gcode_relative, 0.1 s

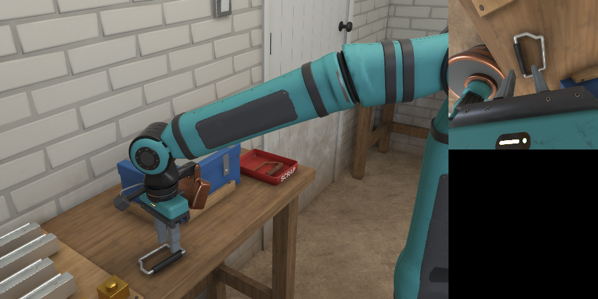R 514 223 55, 0 -1 -100, 99 -10 0, 34. Camera -47 669 603, 60 -68 -43, -76 -64 -4

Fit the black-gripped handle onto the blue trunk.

G91 G1 X-0.1 Y1.0 Z-3.6
